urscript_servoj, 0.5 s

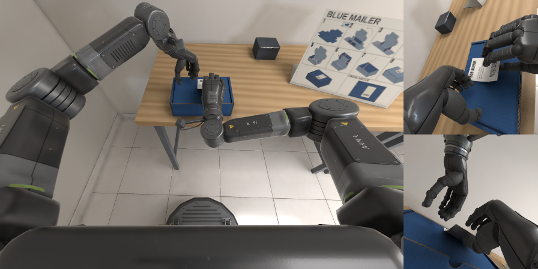R joints 74 22 -103 111 -30 -95 104, 544 -21 979, 87 1 -50, 50 -4 87, 19, tips 15 30 124, 21 63 126, 4 63 125, -12 63 122, -27 66 109. L joints 86 24 -71 75 80 -73 -2, 582 59 983, -8 9 -99, -64 76 12, 52, tips 15 -14 124, 21 -80 125, 4 -80 125, -12 -81 122, -27 -83 109. Torso joints 279. Base. Head 0 55. Camera 90 1 1355, 53 0 -85, 0 -100 0
servoj([1.2984, 0.3922, -1.7955, 1.9342, -0.5228, -1.6565, 1.8099]) # right
rq_move(205) # right
set_thumb([0.015, 0.030, 0.124]) # right
set_index([0.021, 0.063, 0.126]) # right
set_middle([0.004, 0.063, 0.125]) # right
set_ring([-0.012, 0.063, 0.122]) # right
set_little([-0.027, 0.066, 0.109]) # right
servoj([1.4949, 0.4153, -1.2465, 1.3060, 1.3944, -1.2780, -0.0267]) # left
rq_move(117) # left
set_thumb([0.015, -0.014, 0.124]) # left
set_index([0.021, -0.080, 0.125]) # left
set_middle([0.004, -0.080, 0.125]) # left
set_ring([-0.012, -0.081, 0.122]) # left
set_little([-0.027, -0.083, 0.109]) # left
set_torso([0.279])
set_base([0.000, 0.000, 0.0000])
set_head([-0.0021, 0.9591])

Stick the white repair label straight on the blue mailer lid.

servoj([1.2879, 0.3982, -1.8069, 1.9292, -0.5394, -1.6447, 1.8169]) # right
set_thumb([0.015, 0.029, 0.124]) # right
set_index([0.021, 0.064, 0.126]) # right
set_middle([0.004, 0.063, 0.126]) # right
set_little([-0.028, 0.065, 0.109]) # right
servoj([1.5096, 0.3320, -1.2930, 1.3462, 1.3518, -1.2601, 0.1098]) # left
rq_move(118) # left
set_thumb([0.015, -0.013, 0.124]) # left
set_index([0.021, -0.081, 0.125]) # left
set_middle([0.004, -0.081, 0.125]) # left
set_little([-0.027, -0.082, 0.109]) # left
set_base([0.000, 0.000, 0.0002])
